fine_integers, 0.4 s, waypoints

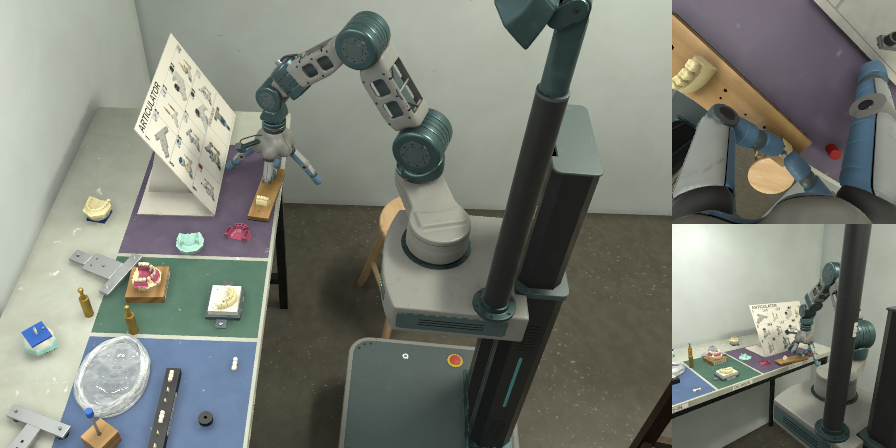R 479 -268 7, 5 -1 -100, -7 -100 0, 8, tips 0 -13 128, 117 0 144, 0 14 127, -118 0 143. Base. Camera 191 1115 1221, 6 -71 -70, -99 -10 2
47850,-26847,726,31340,-1078,840,811,0,-1350,12762,11742,0,14379,0,1361,12737,-11776,0,14338,0,0,0

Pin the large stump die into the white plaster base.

47896,-26565,2284,31325,-1076,1044,500,0,-1260,12716,11239,0,14695,0,1164,12578,-11256,0,14694,-20,0,0
